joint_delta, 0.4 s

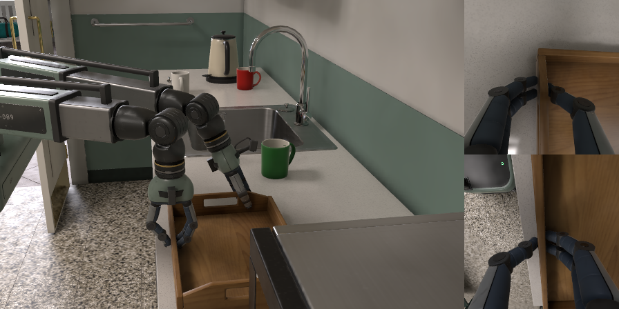R joints 28 90 95 0 -90 -28, 507 -410 35, 0 0 -100, 100 0 0, 7, tips 0 -12 145, 12 13 146, -12 13 146. L joints -37 88 252 -8 -65 127, 689 -263 38, 40 -14 -90, -5 -99 12, 8, tips 0 11 145, 12 -13 147, -12 -13 146. Torso joints 677. Camera 480 -1337 582, 15 92 -36, 99 -16 1

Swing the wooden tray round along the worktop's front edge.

R500500500500500500519t500490500i500509500m500508500 L500500499500502501518t500510500i500492500m500492500
